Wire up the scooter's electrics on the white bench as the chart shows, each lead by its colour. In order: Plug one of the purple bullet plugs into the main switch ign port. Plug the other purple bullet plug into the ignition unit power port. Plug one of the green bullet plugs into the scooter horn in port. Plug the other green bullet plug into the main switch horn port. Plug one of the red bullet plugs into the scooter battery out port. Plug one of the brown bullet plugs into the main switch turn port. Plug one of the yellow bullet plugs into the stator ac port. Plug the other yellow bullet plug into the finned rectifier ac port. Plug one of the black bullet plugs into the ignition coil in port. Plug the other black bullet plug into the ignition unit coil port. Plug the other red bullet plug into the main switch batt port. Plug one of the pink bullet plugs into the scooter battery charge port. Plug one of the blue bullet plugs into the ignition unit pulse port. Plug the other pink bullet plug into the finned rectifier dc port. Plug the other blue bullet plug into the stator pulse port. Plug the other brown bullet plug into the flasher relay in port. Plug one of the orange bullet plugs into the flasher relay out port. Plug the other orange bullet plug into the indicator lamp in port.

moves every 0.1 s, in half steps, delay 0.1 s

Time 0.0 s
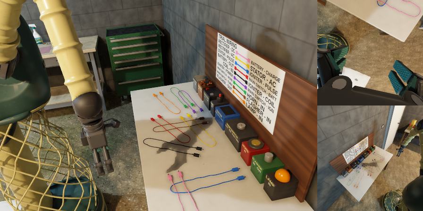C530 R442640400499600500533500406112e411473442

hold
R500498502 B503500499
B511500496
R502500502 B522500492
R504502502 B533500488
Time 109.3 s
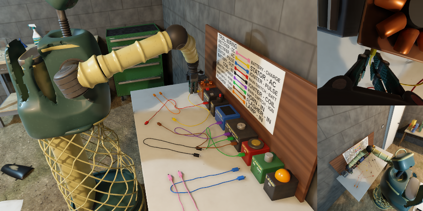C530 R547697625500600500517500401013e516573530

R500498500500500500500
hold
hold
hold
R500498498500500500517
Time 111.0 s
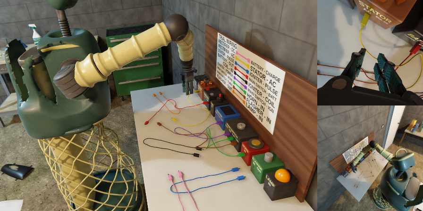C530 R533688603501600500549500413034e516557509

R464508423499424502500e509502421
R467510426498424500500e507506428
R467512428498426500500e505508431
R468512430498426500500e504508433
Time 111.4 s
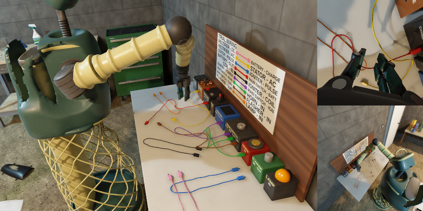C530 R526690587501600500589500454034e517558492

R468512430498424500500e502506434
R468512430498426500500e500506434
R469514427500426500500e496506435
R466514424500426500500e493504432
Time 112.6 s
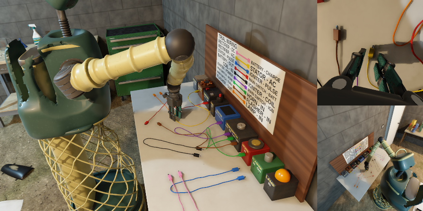C530 R511702554500600500582500557034e516563465

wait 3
R500500502
hold
R500500502
hold
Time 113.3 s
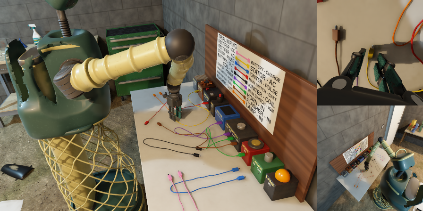C530 R511702554500600500583500556034e516563465

hold
R500500500500500500490
R500504498500498500500
R501506496500494500500
R501508496500494500500
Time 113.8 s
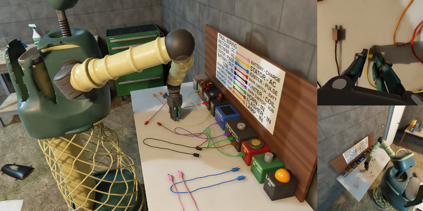C530 R511702554500600500581500558024e516563465

R501510498
R500512500
R500512500
R500510500
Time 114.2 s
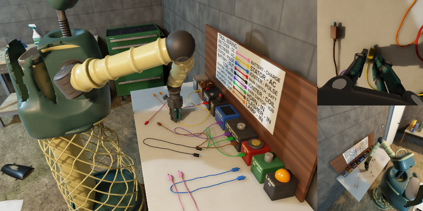C530 R511705553500600500581500559024e517565465

R498510500e504512499
R498510500
R500510500
R500512500
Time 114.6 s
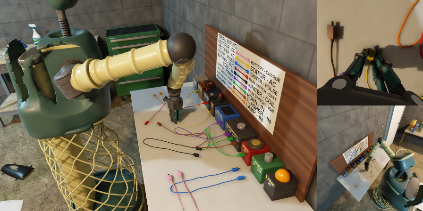C530 R511707553500600500581500559024e517567466

R500500500
hold
hold
hold
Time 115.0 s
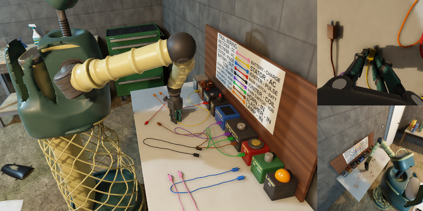C530 R511707553500600500581500559024e517566466

hold
hold
R500500502500500500476
hold
hold
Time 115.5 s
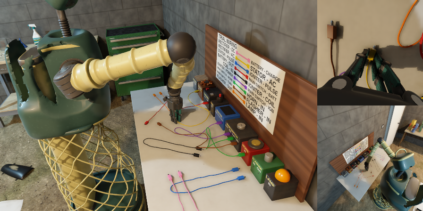C530 R511707553500600500581500559013e517566466

hold
R498492500
R498474500
R500450502500508500500e486468485
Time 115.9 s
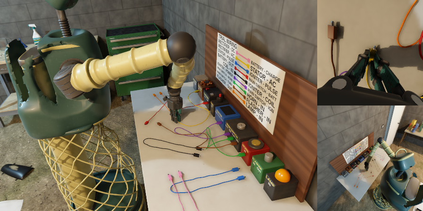C530 R511704553500600500581500559013e517564465

R502422510500524500500e480454478
R505410530500542500500e481448497
R511420567500556500500e490454544
R517448601498564500500e504472581
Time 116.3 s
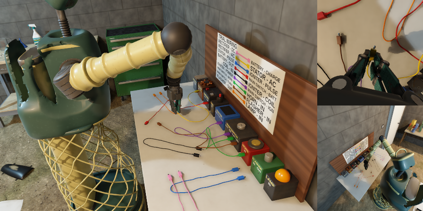C530 R512687560500600501594499533013e513554466

R524480620499570502500e513492608
R525500624500576500500e513504618
R525506622502578500500e509510617
R522508620502578500500e503510617
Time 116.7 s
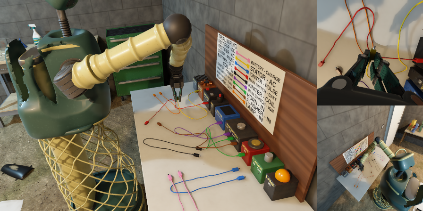C530 R518685587499600499597500477013e516554492

R522508620501578498500e498512614
R525510622501578498500e492514614
R527512621502578500500e488520615
R531516620502576500500e485528613
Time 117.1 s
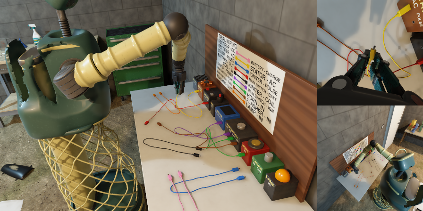C530 R524687613499600499568500426013e515558517

R538522618501572498500e484538609
R545532610501564498500e484550601
R551538594501552498500e485558586
R552536574501536498500e488558567
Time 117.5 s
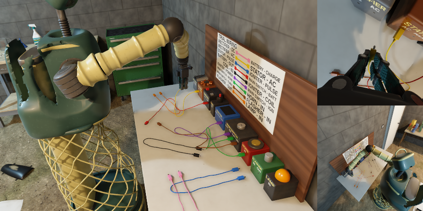C530 R533693637499600499526499403013e511569540

R549526547501520498500e494548541
R542516527e498534523
R527508510e500518508
R515502500e502508500
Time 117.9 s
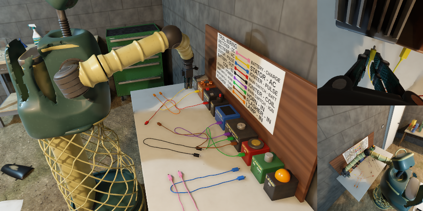C530 R541697645499600500517500401013e511577546

hold
R502500500
R502500500
hold
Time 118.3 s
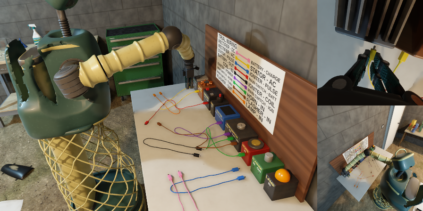C530 R542697645500600500517500401013e511578546

hold
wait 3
R503498503
R507498504
R511498503
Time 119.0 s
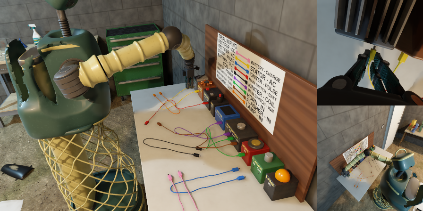C530 R543697645500600500517500401013e511578546

R511500503
R511500501
R513498501
R515498502
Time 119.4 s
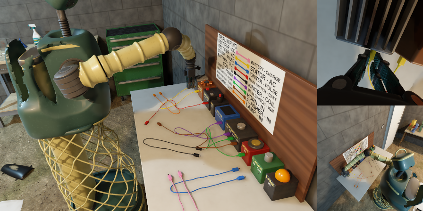C530 R545697645499600499517500402013e511580547

R515498502
R517498502
R519498501
R517498502
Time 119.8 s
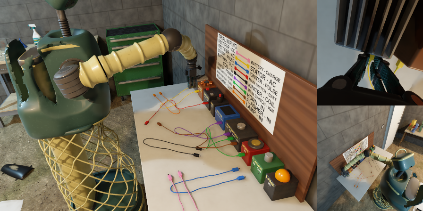C530 R547697646499600499517499402013e511581547

R500500500
hold
hold
hold
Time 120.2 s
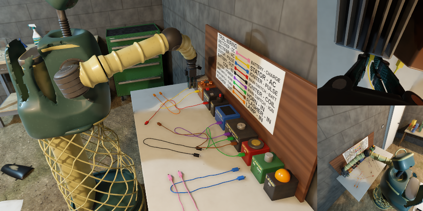C530 R546697646500600500517500402013e511580548

hold
hold
R500498498
R498498499
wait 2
R496498499500502500517
hold
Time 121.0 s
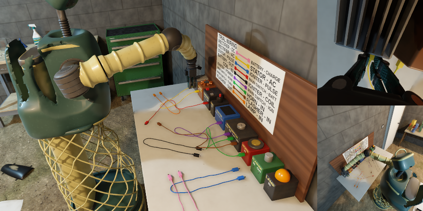C530 R546697646500600500517500401013e511580547

R498498499500500500500
hold
R498490499
R493474496
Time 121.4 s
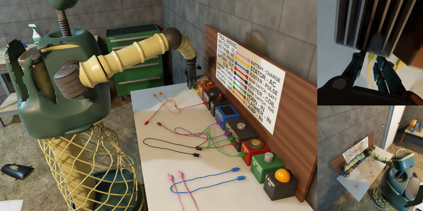C530 R546696645500600500517500401030e511579547

R482460478500500500504
R466458447e506436449
R458464418500502500500e508426428
R459474397500506500500e508426418
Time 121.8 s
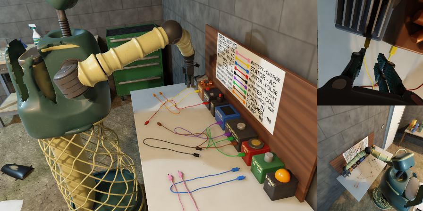C530 R540688635501600500516500401034e511565537

R469486384500508500500e507434414
R478498380499510502500e507448414
R487504377499510502500e505458414
R493506376499510502500e503462415
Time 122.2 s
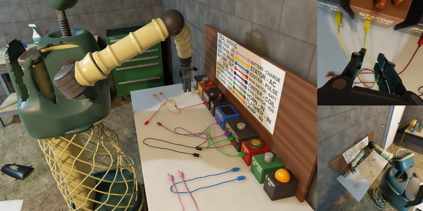C530 R534687609501600501510501400034e512552518

R495506375499512502500e501466413
R495506375498514500500e499470414
R495508375498514500500
R498508377499512502500
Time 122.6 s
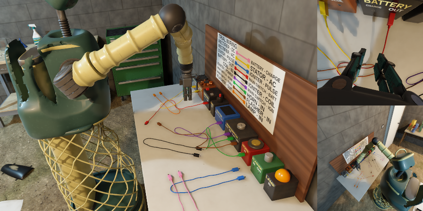C530 R533688582501600501500501400034e511545500

R496508377499512502500e490476414
R496506377498514500500e489478414
R495508375498514500500e483478418
R496508377498514500500e481480418
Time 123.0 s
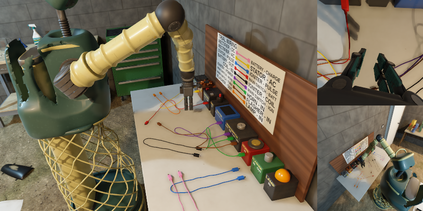C530 R532690555500600500490501401034e508539481

R496506379498514500500e479484417
R496506377498514500500e476484415
R496508377500514500500e474488416
R496506377500514500500e470490415
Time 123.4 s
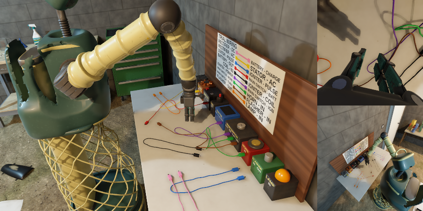C530 R531691527500600501479501402034e503536462

R496506377498512500500e468494413
R496506377498512500500e463498412
R496506379498512500500e461500413
R496508379498510500500e457504412
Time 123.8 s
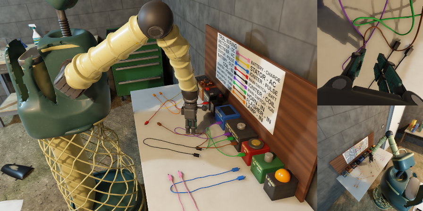C530 R529693500500600501470501405034e494536441

R498510385498508500500e459506420
R496514396498508500500e464510431
R498518420498506499500e475510451
R499528449498504500500
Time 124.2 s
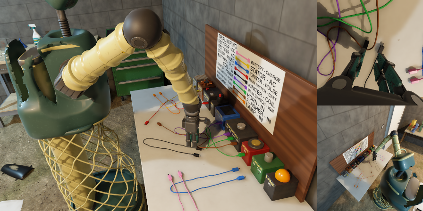C530 R528696478500600501465501407034e486538425

R501528473498502500500
R499518490
R500506500
R500502502
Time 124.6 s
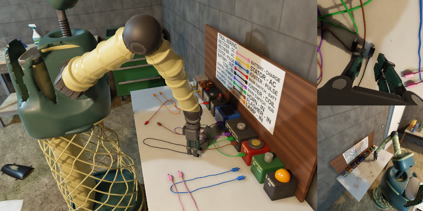C530 R528700474500600501464500407034e487541424

hold
hold
hold
hold
R498500500500500500492
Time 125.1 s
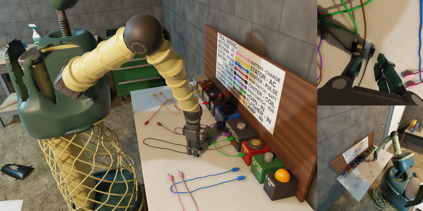C530 R528701474500600500464500407034e488541425

R497504503
R497508503500498500500
R497510503
R498510500
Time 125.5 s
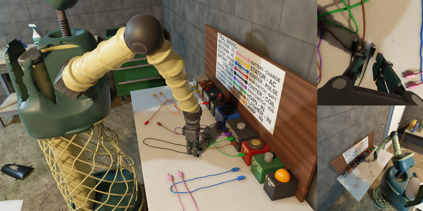C530 R528702474500600500465500406026e489542425

R498510500
R500510500
R500508502e507508502
R500504502e505506503
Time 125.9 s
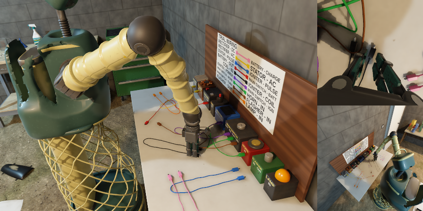C530 R528704474500600500464500407026e490543426

Re500502500
hold
hold
R500500500500500500474
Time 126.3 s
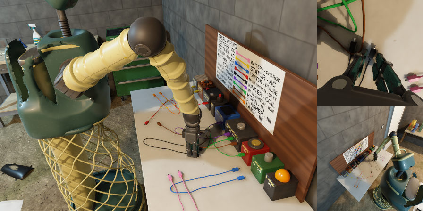C530 R528705475500600500465500407026e490543426

hold
hold
hold
R499492502
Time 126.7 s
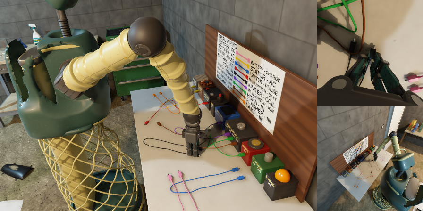C530 R528705474500600500464500407013e490543426

R499468502
R499438502e462466479
R493402504498498500500e438448466
R485376512498494500500e421436464
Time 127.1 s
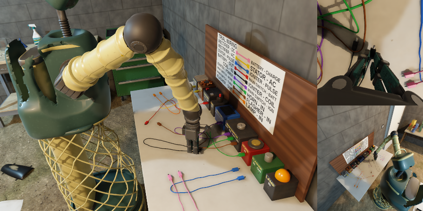C530 R528695475500600500465500406013e482536422

R473362523498494500500e412430469
R461362533500494502500e411430475
R453364541500494502500e413434483
R449368544499494502500e414442487
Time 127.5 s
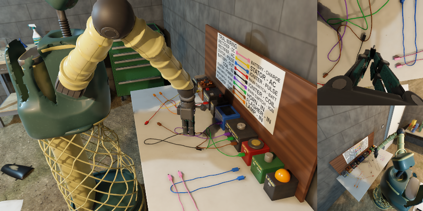C530 R521666480501600500469501405013e462520416

R448368546499494502500e413450489
R446368547500492502500e415456489
R444370549500492502500e419460492
R445370553500492502500e425464498
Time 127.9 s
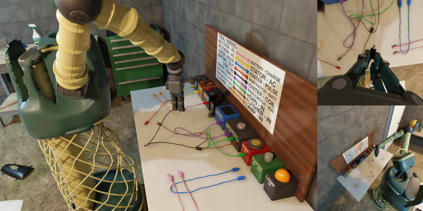C530 R510637490501600500474500403013e442509414

R447374559499492502500e442482490
R448376565499492504500e479526458
R449378567501492504500e517562438
R452380564501492504500e542570446
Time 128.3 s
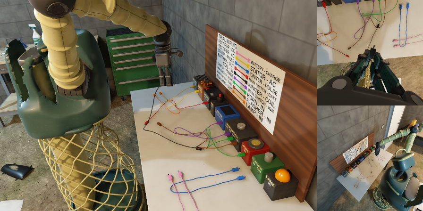C530 R498609503501600499480499402013e436513407

R452382564500492502500e557560471
R451382568500492502500e557536496
R450382571501490504500e560518516
R457390575501490504500e551492539
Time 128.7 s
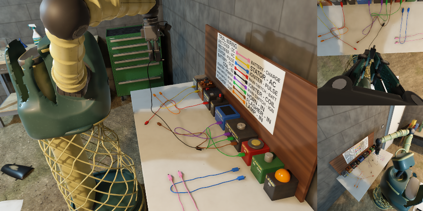C530 R488582517501600499486499401013e447521405

R490430583500492502500e543464565
R527482590500492502500e549460580
R563544579500492502500e565484570
R589590558502492501500e578512555
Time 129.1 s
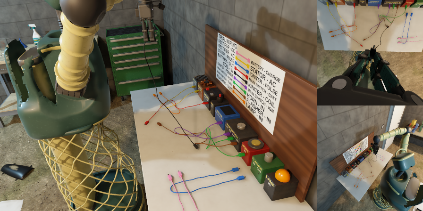C530 R488572535500600499493499400013e458514421

R595610542504490499500e580524548
R595612540503492497500e570518555
R590610545501492498500e569520559
R586614546500492498500e574532557
